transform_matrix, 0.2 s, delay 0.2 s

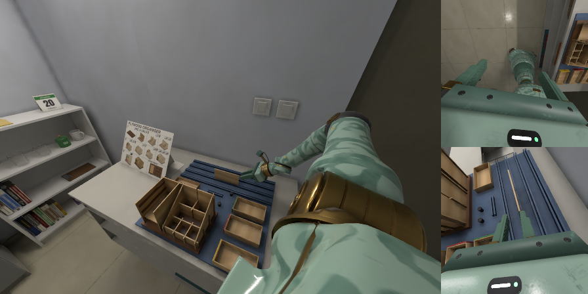R 351 -589 120, 78 18 -61, 19 -98 -5, 24. L 402 219 461, 0 0 -100, 0 -100 0, 110. Base. Head -51 33. Camera 95 -70 663, 52 -66 -54, -78 -62 0
right matrix: 0.604 0.186 0.775 0.351 0.077 -0.981 0.176 -0.589 0.793 -0.047 -0.607 0.120; gripper: 0.024
left matrix: 1.000 0.000 -0.002 0.402 0.000 -1.000 0.000 0.219 -0.002 0.000 -1.000 0.461; gripper: 0.110
base: 0.000 0.000 0.000
head: -0.898 0.574

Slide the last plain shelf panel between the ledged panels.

right matrix: 0.598 0.252 0.761 0.359 0.147 -0.968 0.205 -0.599 0.788 -0.010 -0.615 0.093
left matrix: 1.000 0.000 -0.003 0.402 0.000 -1.000 0.000 0.219 -0.003 0.000 -1.000 0.461
